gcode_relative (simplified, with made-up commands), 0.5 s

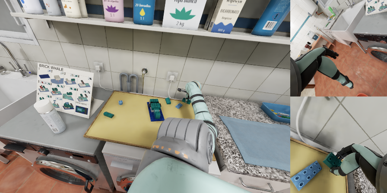R -2 -829 910, -1 -1 -100, -17 -99 1, 28, tips 13 17 104, 20 58 105, 5 58 105. L 540 148 1095, 0 0 -100, -100 0 0, 81, tips 13 10 103, 18 -89 104, 3 -90 105. Base. Head -66 36. Camera 68 -82 1431, 28 -74 -61, -91 -41 7

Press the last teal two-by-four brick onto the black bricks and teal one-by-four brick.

T1 G91 G1 X108.6 Y79.9 Z33.2 A0.0 B-0.1 C20.9 S12.4
T1 M100 (thumb) 0.2 4.8 -1.4
T1 M100 (index) -0.6 -2.8 -1.3
T1 M100 (middle) 0.1 -3.1 -0.6
T2 G91 G1 X-0.1 Y0.3 Z0.2
